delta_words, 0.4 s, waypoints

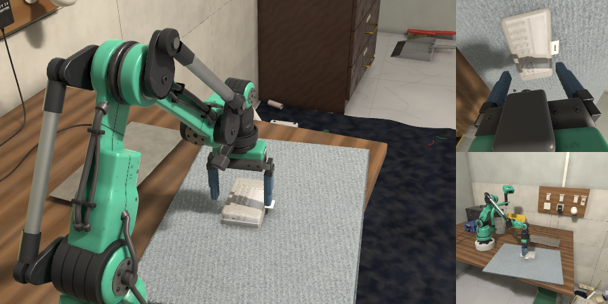R 0 559 754, 0 100 0, 97 0 -24, 76. Camera 619, -2 54 84, 100 4 0

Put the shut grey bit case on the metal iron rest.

R right 4 down 31 near 1 tipaway 0
